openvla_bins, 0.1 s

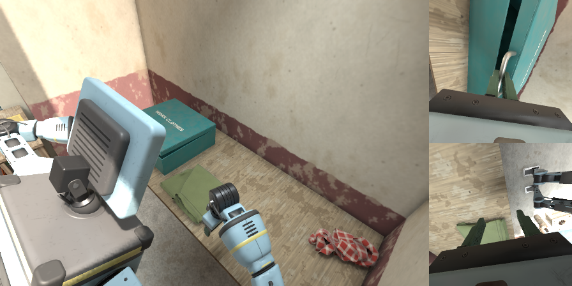R 3 297 818, -12 67 74, -71 46 -53, 69. L -411 -30 1172, 56 11 82, 46 -87 -19, 10. Base. Camera 924, 2 -75 -66

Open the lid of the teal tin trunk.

128 128 128 128 128 128 159 129 121 124 128 128 128 0 128 128 128
